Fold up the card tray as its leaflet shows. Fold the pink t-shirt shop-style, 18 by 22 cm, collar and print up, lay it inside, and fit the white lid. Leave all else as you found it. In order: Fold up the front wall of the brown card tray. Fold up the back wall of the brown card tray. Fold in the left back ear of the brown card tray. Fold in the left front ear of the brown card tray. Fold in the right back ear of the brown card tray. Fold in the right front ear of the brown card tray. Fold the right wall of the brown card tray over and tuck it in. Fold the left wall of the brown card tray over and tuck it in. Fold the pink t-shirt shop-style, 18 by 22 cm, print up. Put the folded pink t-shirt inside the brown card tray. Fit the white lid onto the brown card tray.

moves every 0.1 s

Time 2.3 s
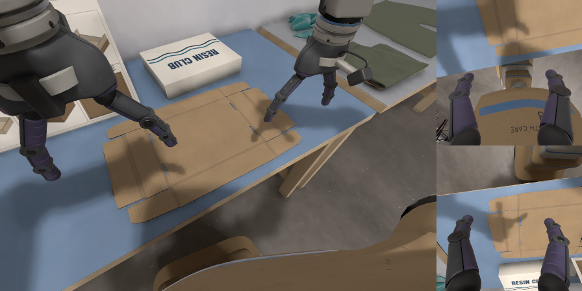C554 R544571327500600500406500465126t500426646i500574647e592489304 L465551283501600500594500535126t500575646i500426647e421476247 E480554

R499499499 L499499498
E509498
R500498498 E532493
R500498498 L500499499 E565486
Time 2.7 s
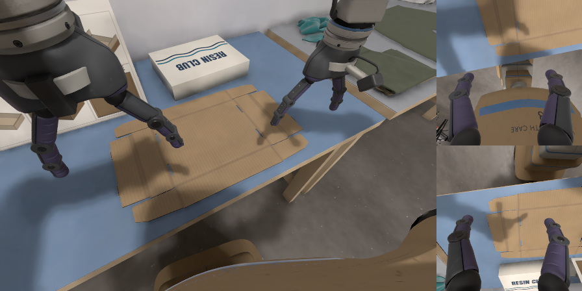C553 R550571323500600500404500472126t500426646i500574647e597490297 L469551285500600499596500529126t500575646i500426647e423476252 E484553

E598479
E622474
E634471
E633471
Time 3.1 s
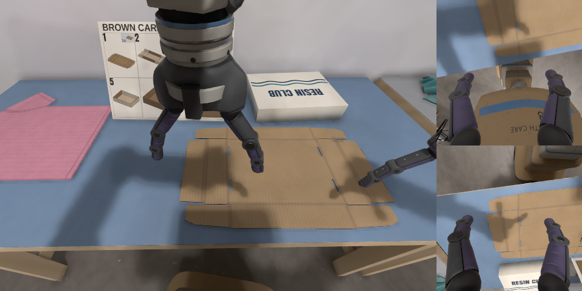C547 R589573285500600500403500523126t500426646i500574647e617492239 L500553292500600499598500478126t500575646i500426647e443478285 E513547

E617475
E588482
E552489
hold
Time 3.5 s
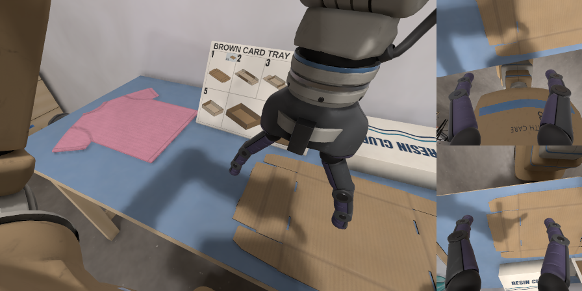C542 R603575248500600500417500556126t500426646i500574647e613494195 L522555286500600499583500444126t500575646i500426647e467480301 E534542

hold
hold
hold
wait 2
B500499501
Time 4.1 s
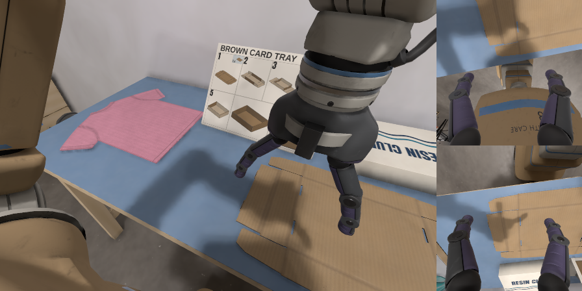C542 R603575246500600500418500558126t500426646i500574647e612494193 L523555286500600499582500443126t500575646i500426647e468480301 E535542

B502491504
B506478511
B509465517
B512454522
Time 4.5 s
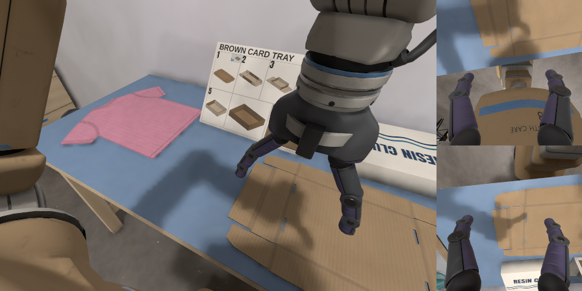C542 R604575246500600500418500558126t500426646i500574647e611494193 L524555286500600499582499443126t500575646i500426647e468480302 E535542

B515447526
B516444528
B514446527
B512451524
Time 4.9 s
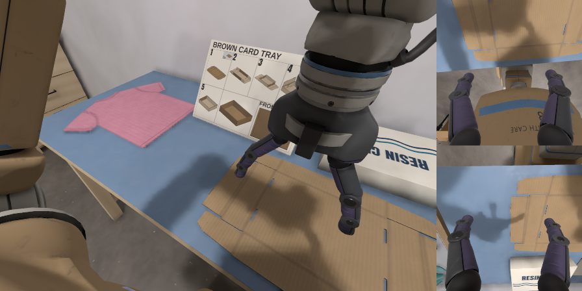C542 R603576246499600500418500558126t500426646i500574647e609494193 L523555286500600499582500443126t500575646i500426647e466480303 E535542

B510463518
B507476512
B502490505
hold
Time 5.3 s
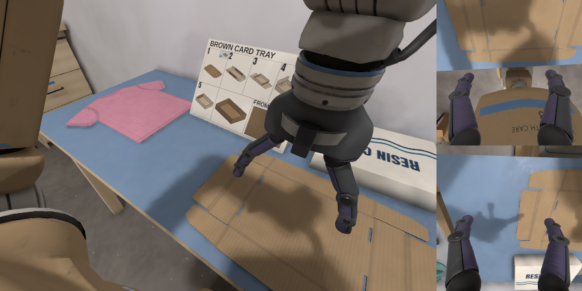C542 R602575246500600500418500558126t500426646i500574647e611493194 L522555286500600499582500443126t500575646i500426647e466480302 E535542

hold
hold
hold
hold
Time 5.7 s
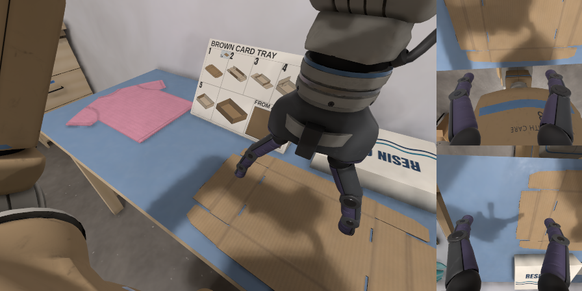C542 R603575246500600500418500558126t500426646i500574647e612494193 L523555286500600499582500443126t500575646i500426647e468480301 E535542

hold
hold
E490503
E465510
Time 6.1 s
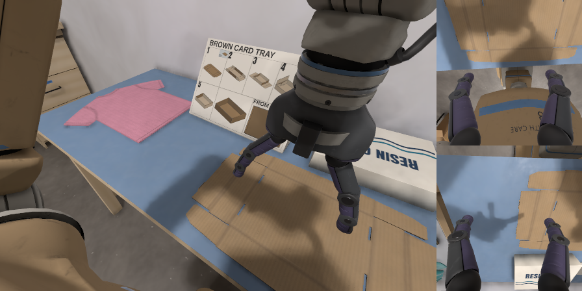C542 R603575248500600500417500556126t500426646i500574647e613493196 L522555287500600499583500445126t500575646i500426647e467480301 E534542

E432520
E404527
E392531
E400529
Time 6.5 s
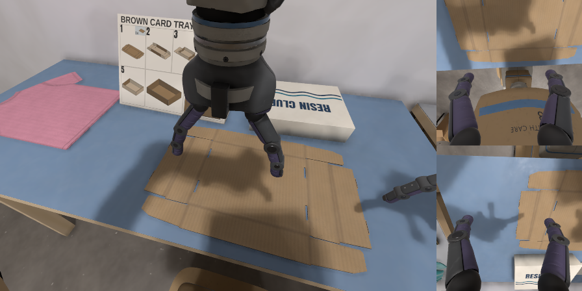C549 R587573287500600500402500520126t500426646i500574647e617491243 L498553292500600499598500480126t500575646i500426647e442478284 E511549

E426521
hold
hold
hold
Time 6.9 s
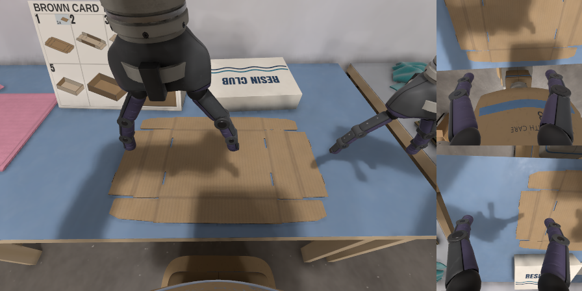C552 R574572304500600500400500501126t500426646i500574647e612490266 L486551292500600499600500500126t500575646i500426647e432477273 E500552

hold
hold
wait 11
R495500502 L498502498500497500500t500497501i500504501
R490502505 L497506498500493500500t500492503i500512504
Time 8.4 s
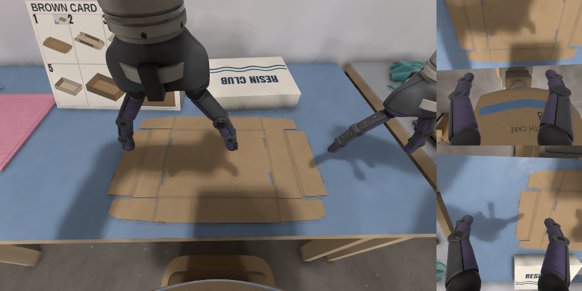C552 R574572305500600500400500500126t500426646i500574647e612490267 L486552291500600499600500502126t500574646i500427647e432477273 E500552

R485504508 L495509498500490500500t500496501i500504502
R482505510 L493511497500487500500t500489503i500518504
R480506512 L493513496500485500500t500501498i500499497
R480507512 L493513496500485500500t500501498i500502497
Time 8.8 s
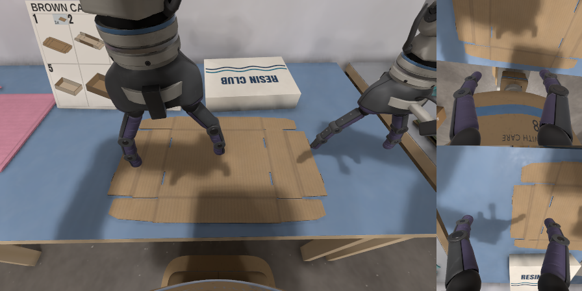C552 R567575310500600499400500500126t500426646i500574647e605490274 L484557291500600499598500521107t500565649i500440650e429480277 E500552

R481506512 L493513497500486500500t500502497i500494496
R481506512 L494513496501486500500t500497499i500500498
R480506512 L494513496501485499500t500494499i500503499
R480506511 L493513497500485499500t500494500i500505500
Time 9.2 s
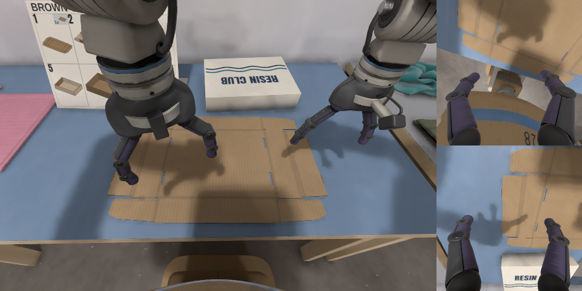C552 R559578315500600499400500500126t500426646i500574647e598492280 L481563290500600500591500542109t500564646i500438646e427483281 E500552

R480506511501501500500 L493513497500486500500t500496500i500505500
R480506511 L494513496500486500500t500492500i500505500
R480507510 L494513496500485500500t500495500i500505500
R480507508e479504510 L494513497500485500500t500493500i500505500
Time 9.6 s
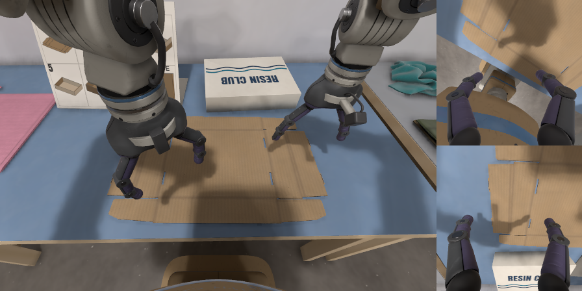C552 R550581320500600500400500501126t500426646i500574647e590494286 L479570289500600500580500561095t500556646i500444646e425487285 E500552

R479507506 L493513497500485500500t500499500i500506500
R479507503 L493513496500486500500t500494500i500506500
R478508501 L494513496500486500500t500494500i500506500
R478508500 L494513497500486500500t500493500i500506500
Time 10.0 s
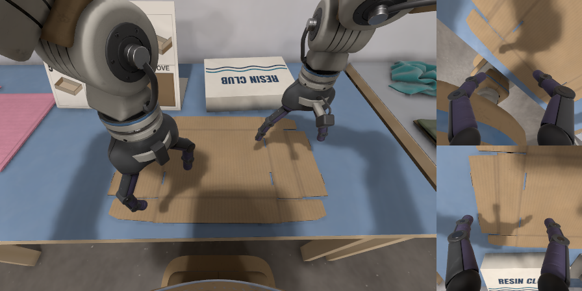C552 R541585323500600500400500501126t500426646i500574647e581496289 L476576288500600499564500577082t500550646i500451646e423491288 E500552

R478509499 L494512497500486500500t500494500i500506500
R478509499 L494513496500485500500t500498500i500511500
R478508499 L494513496501485500500t500501500i500504496e498507505
R478508499 L494513497501486500500t500496495i500504493e498506504
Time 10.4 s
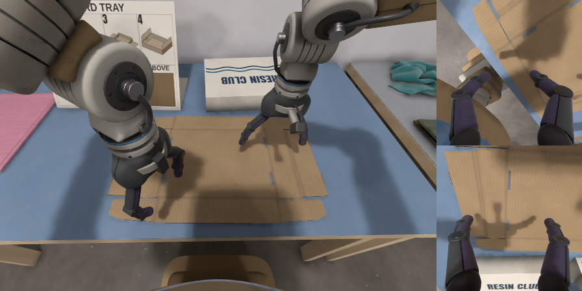C552 R532589323500600500400500501126t500426646i500574647e574499292 L474582287500600500546500589068t500546646i500460645e422495290 E500552

R478509499 L494513497500486500500t500492491i500502493
R478509499 L494513497500485500500t500494493i500503493
R478508499 L495513497500485500500t500496494i500504493
R478508499 L495512497500485500500t500497496i500504493
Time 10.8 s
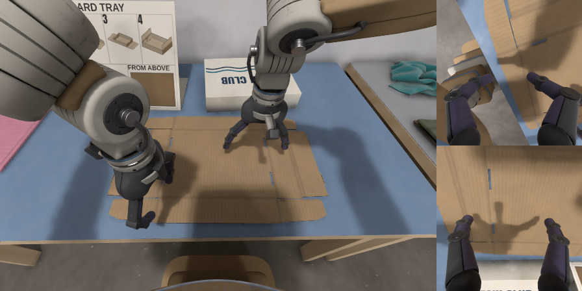C552 R522594323500600500400500501126t500426646i500574647e565503294 L471588286500600500525500597056t500538637i500465636e422498292 E500552

R478509499 L494512496500486500500i500504495
R479508499 L494512497500486500500t500495496i500504497
R483507499 L496510497500489500500t500492499i500508498
R488504499 L498507498500492500500t500489500i500517493
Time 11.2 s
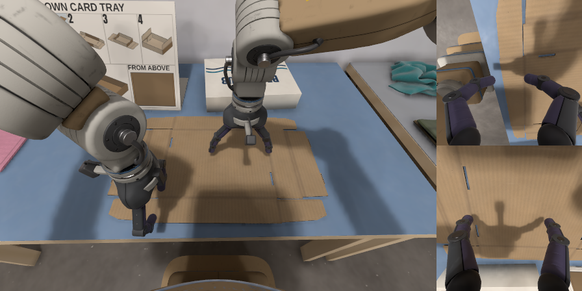C552 R513598323500600500400500501126t500426646i500574647e557507295 L469594285500600500505500600044t500532633i500471631e421502295 E500552

R494502498 L499503498t500501500i500501500
Lt500501497i500502499
L501499499501500500500i500492503
L501499499
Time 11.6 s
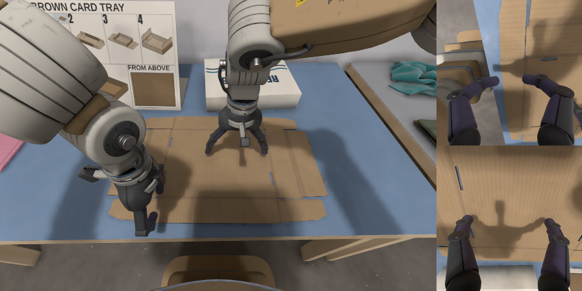C552 R511599323500600500400500501126t500426646i500574647e555507295 L469595285500600500501500600037t500529631i500476629e421503295 E500552

Lt500500499
hold
hold
R502498499 L501498498
R502497499 L501497498
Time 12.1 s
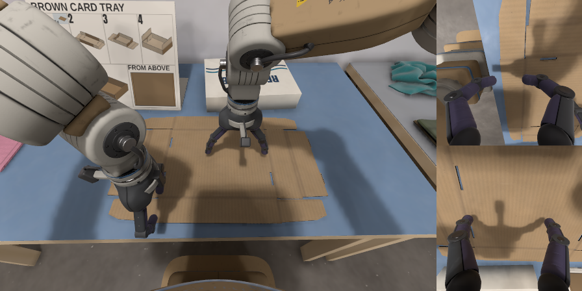C552 R512598323500600500400500501126t500426646i500574647e556507295 L469595285500600500501500600041t500529630i500471631e421503295 E500552

hold
hold
hold
R501500498
R501502498e499500500
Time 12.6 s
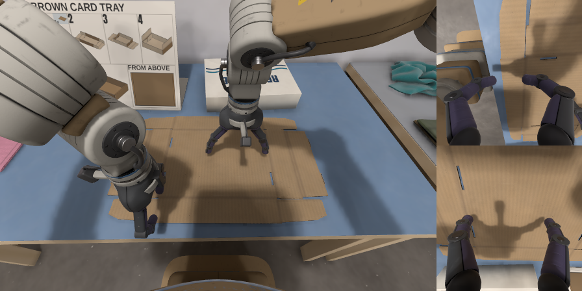C552 R512598323500600500400500501126t500426646i500574647e556507295 L469594285500600500501500600041t500529630i500471631e421503295 E500552

R500503499
R500503499
R501504499
R501505499
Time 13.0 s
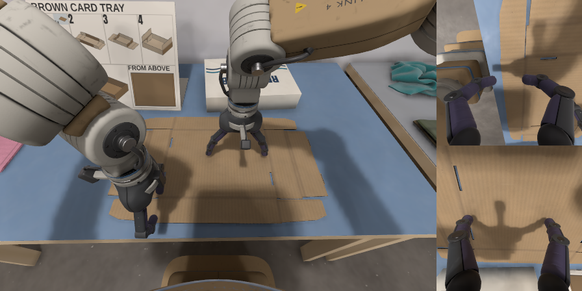C552 R512601323500600500400500501126t500426646i500574647e555508296 L469595285500600500501500600041t500529630i500471631e421503295 E500552

R501505499
R501504499
R500504499
R500504499
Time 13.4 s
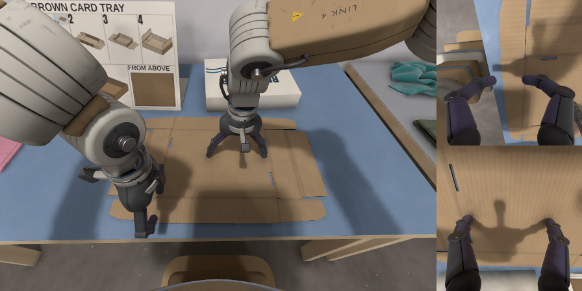C552 R512603323500600500400500501126t500426646i500574647e555510296 L469595285500600500501500600041t500529630i500471631e421503295 E500552

R500504499
R501504499
R501498499
hold
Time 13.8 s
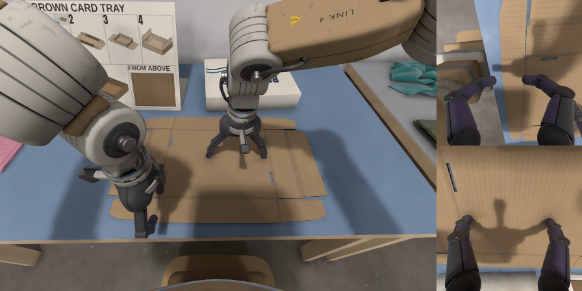C552 R512604323500600500400500501126t500425646i500574646e555510297 L469595285500600500501500600041t500529630i500471631e421503295 E500552

hold
hold
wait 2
R501500499
R501501499
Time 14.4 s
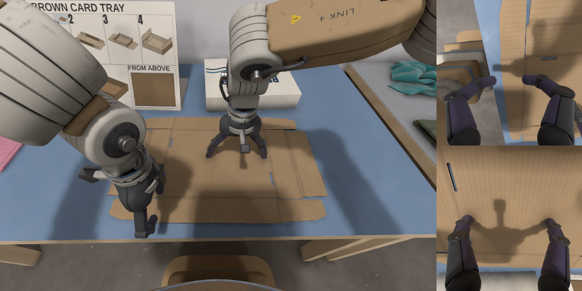C552 R512604323500600500400500501126t500425646i500575646e555510297 L469595285500600500501500600041t500529630i500471631e421503295 E500552

R501503499
hold
R501503498i500498501
hold
R501504499t500501501
hold
Rt500502501
hold
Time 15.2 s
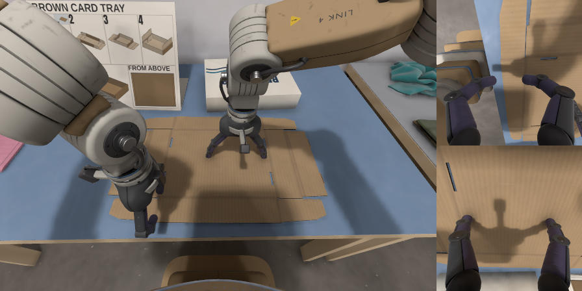C552 R512604323500600500400500501126t500425646i500575646e555511297 L469595285500600500501500600041t500529630i500471631e421503295 E500552

Ri500497501
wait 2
L501507497503500500500
L502516496506500500500
Rt500503501i500496502 L502519496507500500500
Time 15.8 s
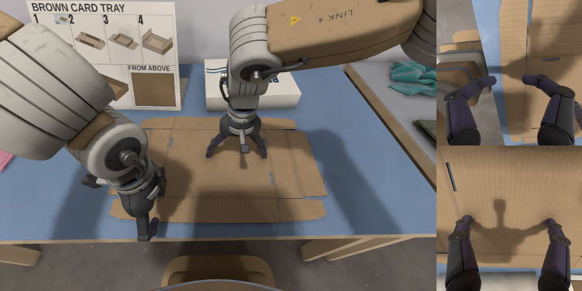C552 R512604323500600500400500501126t500425646i500575646e555511297 L469599284500600504501496600041t500529630i500471631e425505297 E500552

L502517496506500500500
L501510497504500500500
L501503498
hold
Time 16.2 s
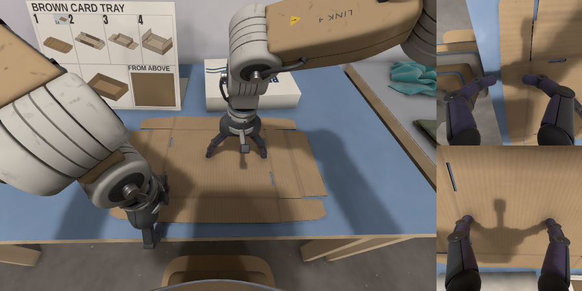C552 R512604323500600500400500501126t500425646i500575646e555511297 L469604284500599511501490599041t500529630i500471631e430508298 E500552

Ri500495502
hold
L500499499
Rt500503501 L500500499
Ri500494502 L500501499
L500502499
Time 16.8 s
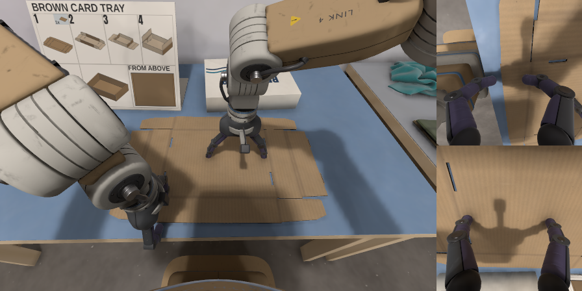C552 R512604323500600500400500501126t500425646i500575646e555511297 L469604284500599510501490599041t500529630i500471631e430508298 E500552

Rt500504501 L501502499
Ri500494503 L501502500
L500501500
Rt500504502 L500501499
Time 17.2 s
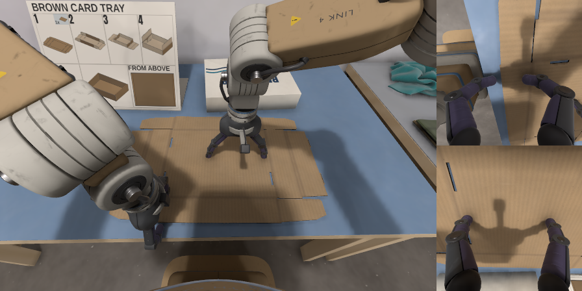C552 R512604323500600500400500501126t500425645i500575646e555511297 L469606284500599510501490599041t500529630i500471631e430509299 E500552

Ri500493503 L500502499
L501502499
L501502499
Ri500493502 L500502499
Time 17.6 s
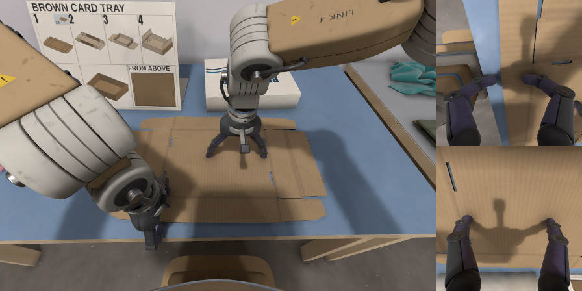C552 R512604323500600500400500501126t500425646i500575647e555511297 L469607284500599510501490599041t500529630i500471631e431511299 E500552

L500502499
Rt500505502 L500501499
R501504498 L500501499
hold
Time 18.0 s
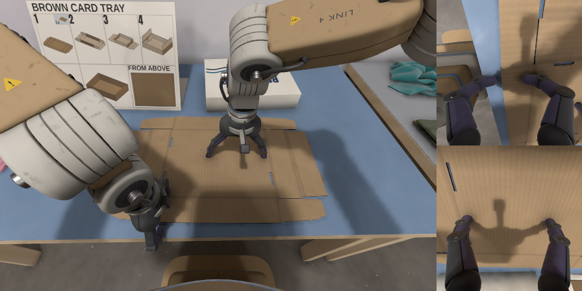C552 R512604323500600500400500501126t500425646i500575646e555511297 L469608284500599510501490599041t500529630i500472630e431512299 E500552

L500499499
Ri500492503
Li500499501
L501499499
hold
Rt500505503 Li500499502
L500499500
Rt500506502i500492503 L500499501
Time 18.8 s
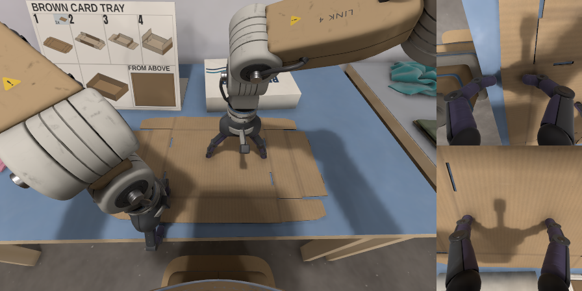C552 R512604323500600500400500501126t500425647i500574646e555510297 L469608284500599510501490599041t500529630i500471631e431511299 E500552

L500500502i500498501
L501500502
L501500502
L500500502i500500501
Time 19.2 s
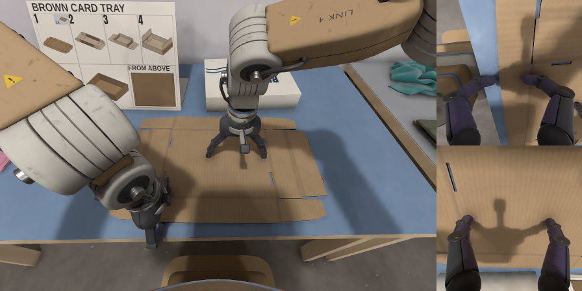C552 R512604323500600500400500501126t500425646i500575646e555510297 L469607285500599510502490599043t500529630i500470631e430511300 E500552

Ri500491503 L500499502
L500499502
L501500502
L501500502
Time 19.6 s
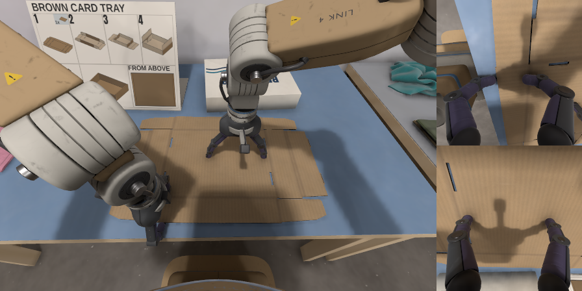C552 R512604323500600500400500501126t500425646i500574646e555510297 L469607286500599510502490599042t500529630i500470631e429512300 E500552

L500500502i500501500
L500499502
L500499502
L501499503
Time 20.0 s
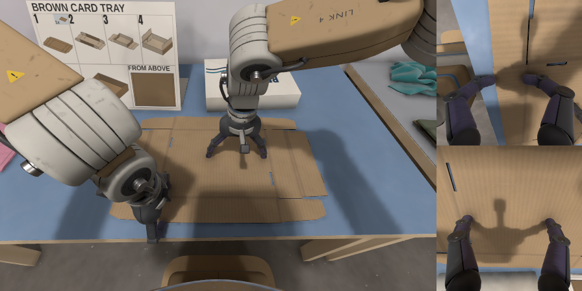C552 R512604323500600500400500501126t500425646i500574646e555510297 L469607287500599510501490599043t500529630i500470631e429512300 E500552

Ri500491504 L501500503
L500500503i500503500
L500499503i500505500
hold
